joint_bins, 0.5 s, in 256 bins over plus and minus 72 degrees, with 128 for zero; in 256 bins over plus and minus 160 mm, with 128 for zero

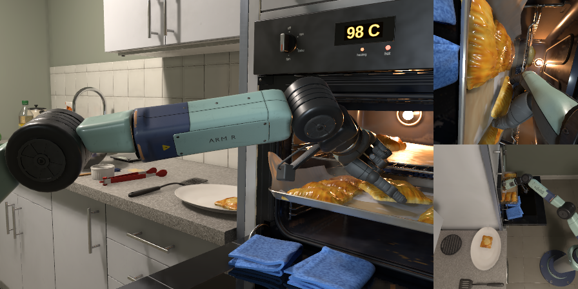R joints 48 62 12 20 28 51 -109, 695 -564 142, 46 -62 -63, 81 59 1, 57, tips 15 -1 124, 15 98 125, 6 44 63, -10 41 57, -22 41 52. Camera -5 -807 307, 72 68 -13, 69 -73 1

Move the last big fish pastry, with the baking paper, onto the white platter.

131 119 129 134 128 132 129 112 128 128 128 128 128 128 128 128 128 128 129 128 128 128 128
